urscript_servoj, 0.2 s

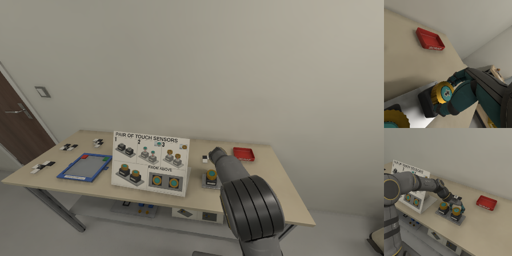R joints -51 23 -39 108 -29 50 99, 483 23 75, 0 0 -100, 41 -91 0, 47, tips 13 9 105, 18 69 105, 3 69 105. Torso joints 517. Base. Camera 28 172 660, 83 11 -55, 13 -99 0
servoj([-0.8828, 0.4070, -0.6766, 1.8920, -0.5070, 0.8770, 1.7255])
rq_move(106)
set_thumb([0.013, 0.009, 0.105])
set_index([0.018, 0.069, 0.105])
set_middle([0.003, 0.069, 0.105])
set_torso([0.517])
set_base([0.000, 0.000, 0.0000])

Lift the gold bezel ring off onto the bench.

servoj([-0.8425, 0.2145, -0.6695, 2.1082, -0.7072, 0.5091, 1.3833])
rq_move(153)
set_thumb([0.013, 0.029, 0.102])
set_index([0.017, 0.055, 0.103])
set_middle([0.004, 0.062, 0.104])
